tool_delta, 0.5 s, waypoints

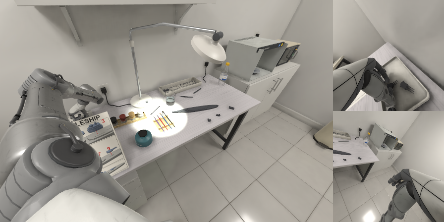R 560 274 196, 0 100 0, 57 0 82, 104, tips 9 -10 133, 25 112 135, 7 113 135, -11 113 131. L -591 622 616, 0 100 0, 88 0 48, 8, tips 17 -34 122, 19 -68 123, 7 -47 80, -11 -43 71. Base. Head 34 41. Camera 631, 0 66 75, 100 0 0

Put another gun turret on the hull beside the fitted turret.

R500500500500500500500 L500501502500500500493t501495500i500504500m500500500r500500500 B500500500
